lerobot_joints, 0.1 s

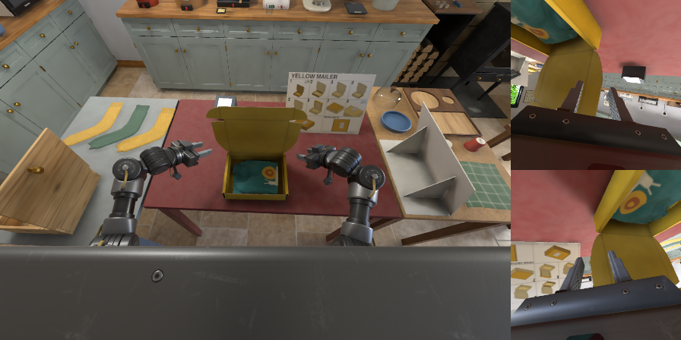R joints 10 -1 18 100 -65 -58 22, 564 -203 182, 63 36 -69, -49 87 1, 45. L joints 12 17 3 92 -58 -28 25, 585 212 192, 64 -56 -52, 65 76 -1, 46. Torso joints 946. Base. Head 0 60. Camera 117 2 824, 50 0 -87, 0 -100 0
{"right_j1.pos": 10.0, "right_j2.pos": -1.2, "right_j3.pos": 18.3, "right_j4.pos": 99.9, "right_j5.pos": -65.0, "right_j6.pos": -57.6, "right_j7.pos": 21.9, "right_grip.pos": 41, "left_j1.pos": 11.6, "left_j2.pos": 16.8, "left_j3.pos": 2.7, "left_j4.pos": 91.6, "left_j5.pos": -57.7, "left_j6.pos": -27.8, "left_j7.pos": 25.1, "left_grip.pos": 42, "t1.pos": 945.6, "forward.pos": 0.0, "left.pos": 0.0, "turn_left.pos": 0.0, "pan.pos": 0.0, "tilt.pos": 60.0}

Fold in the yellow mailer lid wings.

{"right_j1.pos": 12.0, "right_j2.pos": 1.9, "right_j3.pos": 20.5, "right_j4.pos": 96.1, "right_j5.pos": -71.2, "right_j6.pos": -48.3, "right_j7.pos": 21.4, "right_grip.pos": 41, "left_j1.pos": 13.9, "left_j2.pos": 18.6, "left_j3.pos": 2.8, "left_j4.pos": 86.7, "left_j5.pos": -60.6, "left_j6.pos": -20.8, "left_j7.pos": 22.6, "left_grip.pos": 42, "t1.pos": 945.6, "forward.pos": 0.2, "left.pos": 0.0, "turn_left.pos": 0.0, "pan.pos": 0.1, "tilt.pos": 60.0}
